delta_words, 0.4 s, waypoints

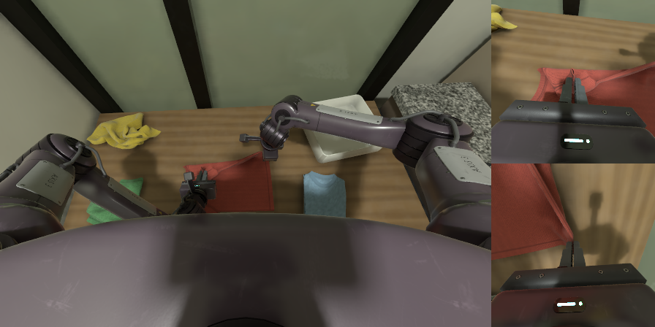R 80 666 374, -1 97 26, -3 -26 97, 2. L -156 678 282, -3 57 82, 100 0 4, 5. Base. Head 0 64. Camera 724, 0 90 43, 100 0 0

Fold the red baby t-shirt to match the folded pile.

R right 2 up 1 near 22 tipaway 9 close 2 L left 1 tipaway 0 open 1 B500500500
